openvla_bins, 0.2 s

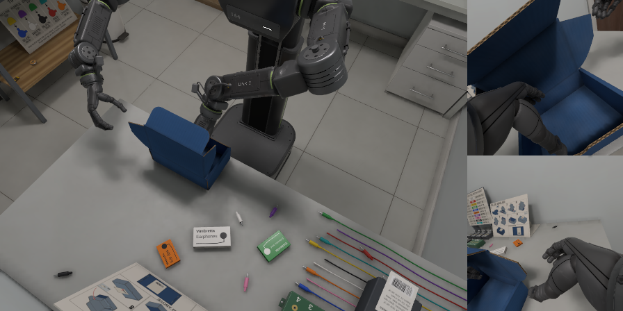R -357 -114 949, 72 58 38, -46 81 -36, 55, tips 13 5 105, 18 72 105, 4 73 105, -11 73 102, -23 74 92. L -120 -42 983, -15 45 88, 48 -74 46, 81, tips 12 11 103, 18 -89 104, 3 -89 105, -11 -90 102, -23 -88 85. Base. Camera 1740, 3 -50 -86

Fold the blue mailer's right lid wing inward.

124 147 122 109 148 121 132 128 131 128 128 126 128 128 126 128 128 128 128 128 128 128 129 137 129 126 136 123 255 128 128 128 128 128 128 128 128 128 128 128 128 128 128 128 128 128 128
